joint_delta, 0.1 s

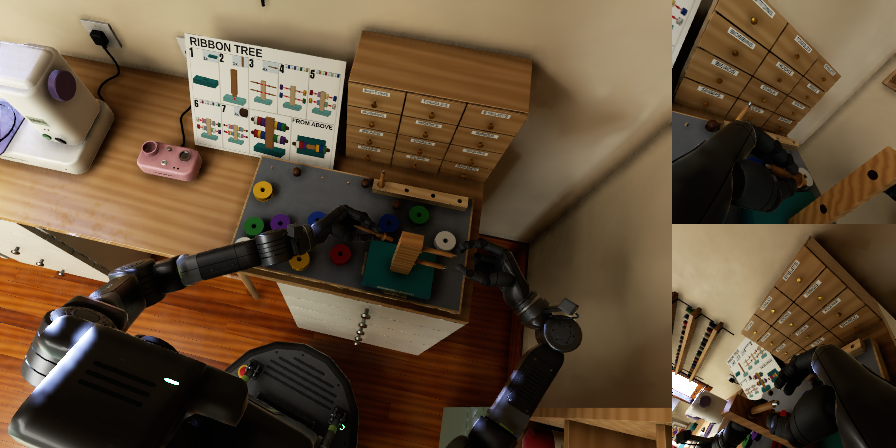R joints 22 33 2 77 115 -76 14, 488 -248 214, -23 97 -2, 97 22 -7, 28, tips 15 25 125, 24 69 126, 7 69 126, -10 40 66, -21 39 59. L joints 23 25 -49 104 8 -22 105, 481 -51 143, 18 -95 -25, -98 -18 -2, 0, tips 15 -38 124, 24 -54 126, 6 -51 125, -10 -43 56, -22 -42 51. Torso joints 319. Base. Camera 121 -146 1059, 34 18 -92, 46 -89 0

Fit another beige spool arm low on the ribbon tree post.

R500500500500500500500499t500500500i500500500m500500500r500500500l500500500 L369439580510426581512500t501491497i498507498m500503499r500501500l500500500 B500500500
